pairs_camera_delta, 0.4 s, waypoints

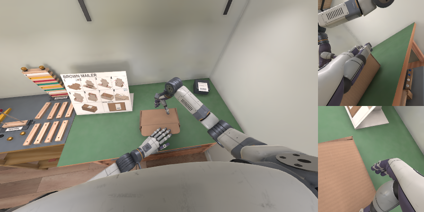R 20 21 721, 11 82 56, -64 -38 67, 96, tips 16 -12 123, 21 106 124, 4 106 125, -12 107 121, -28 104 102. L 7 232 637, 43 19 88, -64 76 15, 30, tips 55 -104 75, 27 -144 97, 4 -154 102, -18 -145 97, -40 -124 84. Base. Head -9 54. Camera 705, 0 -58 -81

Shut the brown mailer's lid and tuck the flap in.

R: position x=-1 y=+15 z=-1 rotation rx=-1.9 ry=+2.8 rz=+0.4 thumb thumb_x=-1 thumb_y=+1 thumb_z=+0 index index_x=+0 index_y=+0 index_z=+0 middle middle_x=+0 middle_y=+0 middle_z=+0 ring ring_x=+0 ring_y=+0 ring_z=+0 little little_x=+0 little_y=+0 little_z=-1 | L: position x=+0 y=+11 z=+11 rotation rx=-0.4 ry=-0.1 rz=+0.1 grip=-1 thumb thumb_x=+0 thumb_y=+0 thumb_z=+0 index index_x=+0 index_y=+0 index_z=+0 middle middle_x=+0 middle_y=+1 middle_z=+1 ring ring_x=+0 ring_y=+0 ring_z=+0 little little_x=+1 little_y=+1 little_z=+1 | base forward=+0 left=+0 turn_left=+0.0 | head pan=+0.1 tilt=-0.1
